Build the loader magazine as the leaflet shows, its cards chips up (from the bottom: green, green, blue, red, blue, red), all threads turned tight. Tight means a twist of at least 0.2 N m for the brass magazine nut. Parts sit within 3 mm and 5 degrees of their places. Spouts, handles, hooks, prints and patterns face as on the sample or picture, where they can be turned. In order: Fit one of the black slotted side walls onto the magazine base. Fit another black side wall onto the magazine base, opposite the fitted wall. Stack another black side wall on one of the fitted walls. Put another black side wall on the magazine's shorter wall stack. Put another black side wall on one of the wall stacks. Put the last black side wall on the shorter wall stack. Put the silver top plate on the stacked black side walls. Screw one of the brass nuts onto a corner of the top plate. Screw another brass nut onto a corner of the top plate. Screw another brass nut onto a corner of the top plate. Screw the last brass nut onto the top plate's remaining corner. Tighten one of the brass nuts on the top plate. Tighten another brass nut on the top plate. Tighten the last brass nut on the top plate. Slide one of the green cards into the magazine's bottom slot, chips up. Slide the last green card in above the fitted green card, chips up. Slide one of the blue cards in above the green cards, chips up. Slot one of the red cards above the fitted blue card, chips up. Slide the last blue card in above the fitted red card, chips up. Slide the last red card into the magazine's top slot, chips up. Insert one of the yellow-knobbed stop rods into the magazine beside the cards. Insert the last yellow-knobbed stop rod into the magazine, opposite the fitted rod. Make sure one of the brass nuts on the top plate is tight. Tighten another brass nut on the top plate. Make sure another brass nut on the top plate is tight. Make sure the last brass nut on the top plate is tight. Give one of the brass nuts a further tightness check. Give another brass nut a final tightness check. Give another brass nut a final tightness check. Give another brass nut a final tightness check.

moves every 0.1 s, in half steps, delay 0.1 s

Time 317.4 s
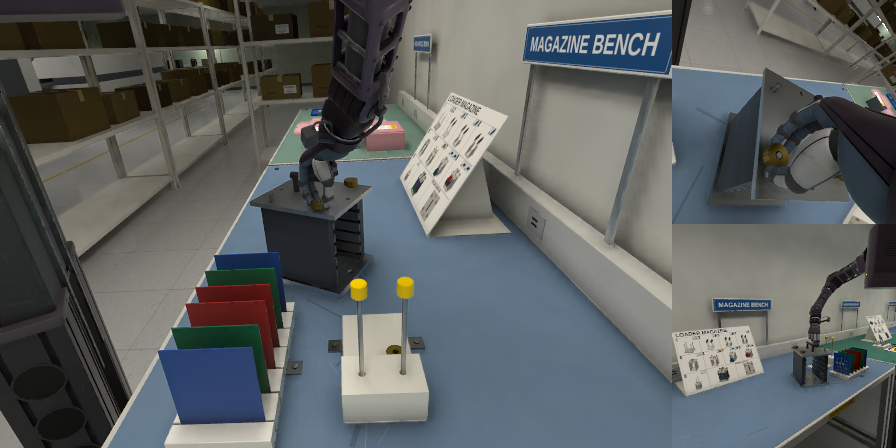C525 R490559397500600500448500585019t512523604i521555605m505555606r492535549l482534544e505468333

R498500499498536499500i498493498r500501498l500501499e508478506
R494498500500534500500
R493498502502532501500
R493498502502536501500
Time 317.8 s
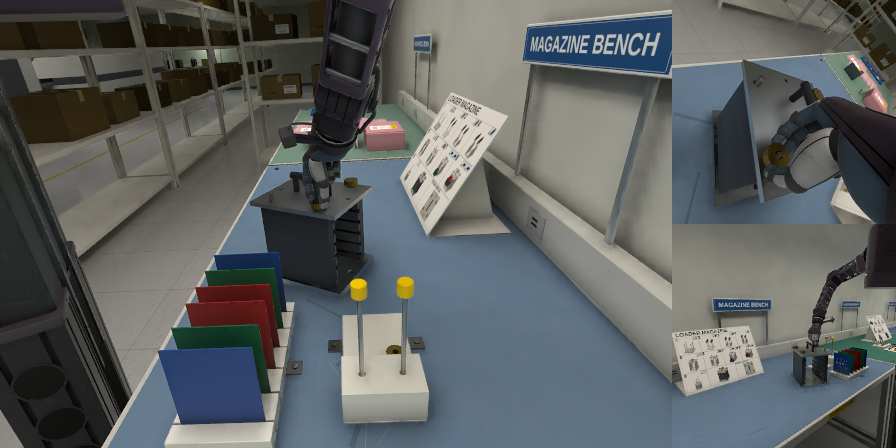C525 R490559397499600500469500595019t512522604i520554605m505554605r492536547l482535543e505467331

R494498500500548500500t502511498i499494499m500494498
R496498499498562499500t503512497i499494498m500493497
R497498500498570499500
R497500500498580499500
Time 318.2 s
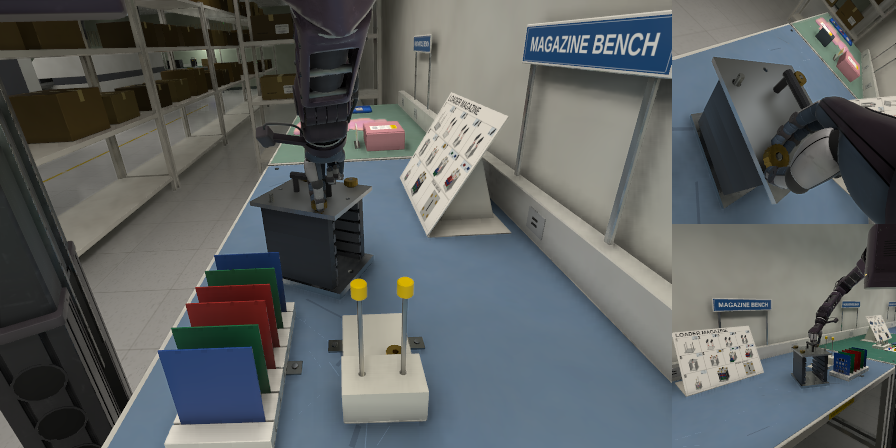C525 R490559397499600499504501600019t511522604i520555605m505555605r492536547l482535543e493479319

R497500500500600497500e437566473
R497498500500618497500
R496498502501630498500
R496498502501620498500
